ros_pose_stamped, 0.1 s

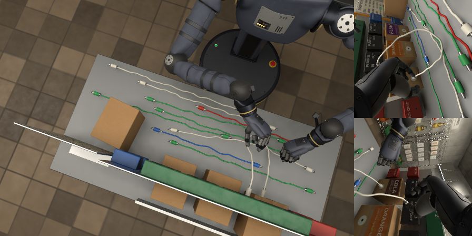R 580 82 297, 74 9 -67, 10 97 24, 14, tips 15 26 124, 15 67 126, 7 43 74, -10 40 66, -21 39 59. L 560 270 127, 60 21 -77, -31 95 3, 14, tips 15 -27 124, 15 -67 125, 6 -43 74, -10 -40 66, -22 -39 60. Base. Camera 735 -137 1345, -15 -7 -99, -34 94 -2
right_pose: {position: {x: 0.5805, y: 0.0820, z: 0.2966}, orientation: {x: 0.093, y: 0.909, z: 0.092, w: 0.395}}
right_gripper: {position: 0.0138}
right_thumb: {thumb_x: 0.0153, thumb_y: 0.0261, thumb_z: 0.1240}
right_index: {index_x: 0.0148, index_y: 0.0670, index_z: 0.1255}
right_middle: {middle_x: 0.0067, middle_y: 0.0429, middle_z: 0.0736}
right_ring: {ring_x: -0.0099, ring_y: 0.0398, ring_z: 0.0656}
right_little: {little_x: -0.0214, little_y: 0.0388, little_z: 0.0594}
left_pose: {position: {x: 0.5599, y: 0.2702, z: 0.1267}, orientation: {x: -0.142, y: 0.930, z: 0.064, w: 0.332}}
left_gripper: {position: 0.0135}
left_thumb: {thumb_x: 0.0150, thumb_y: -0.0266, thumb_z: 0.1240}
left_index: {index_x: 0.0152, index_y: -0.0672, index_z: 0.1252}
left_middle: {middle_x: 0.0061, middle_y: -0.0430, middle_z: 0.0743}
left_ring: {ring_x: -0.0099, ring_y: -0.0399, ring_z: 0.0662}
left_little: {little_x: -0.0216, little_y: -0.0386, little_z: 0.0596}
base: {forward: 0.0000, left: 0.0000, turn_left: 0.000}

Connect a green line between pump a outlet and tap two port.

right_pose: {position: {x: 0.5687, y: 0.0420, z: 0.2826}, orientation: {x: 0.149, y: 0.906, z: 0.058, w: 0.393}}
right_gripper: {position: 0.0139}
right_thumb: {thumb_x: 0.0157, thumb_y: 0.0263, thumb_z: 0.1240}
right_index: {index_x: 0.0152, index_y: 0.0659, index_z: 0.1250}
right_middle: {middle_x: 0.0066, middle_y: 0.0430, middle_z: 0.0738}
right_ring: {ring_x: -0.0099, ring_y: 0.0397, ring_z: 0.0656}
right_little: {little_x: -0.0210, little_y: 0.0389, little_z: 0.0588}
left_pose: {position: {x: 0.5551, y: 0.2723, z: 0.1271}, orientation: {x: -0.169, y: 0.924, z: 0.074, w: 0.334}}
left_thumb: {thumb_x: 0.0149, thumb_y: -0.0265, thumb_z: 0.1240}
left_index: {index_x: 0.0154, index_y: -0.0673, index_z: 0.1252}
left_middle: {middle_x: 0.0061, middle_y: -0.0431, middle_z: 0.0746}
left_little: {little_x: -0.0214, little_y: -0.0386, little_z: 0.0596}
base: {forward: 0.0001, left: 0.0000, turn_left: 0.000}
